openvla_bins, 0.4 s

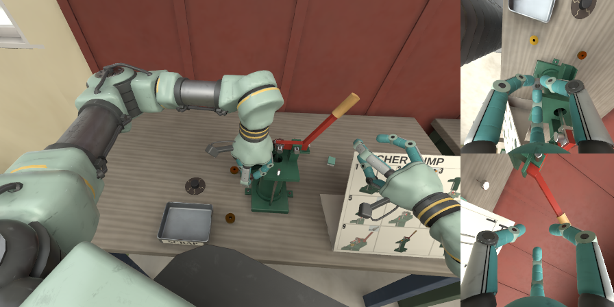R 302 -12 492, -23 -64 73, -3 -75 -66, 46, tips 0 -31 147, 27 15 146, -27 16 146. L 49 57 578, 0 67 75, -66 -56 50, 14, tips 0 14 146, 12 -7 145, -15 -8 146. Base. Head 26 48. Camera 674, 0 -67 -75

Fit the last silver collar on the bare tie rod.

128 128 128 128 128 128 83 128 128 128 128 128 128 128 128 128 173 116 129 128 128 128 0 128 128 128 128 128 128 128 128 128 128 128 128 128 128
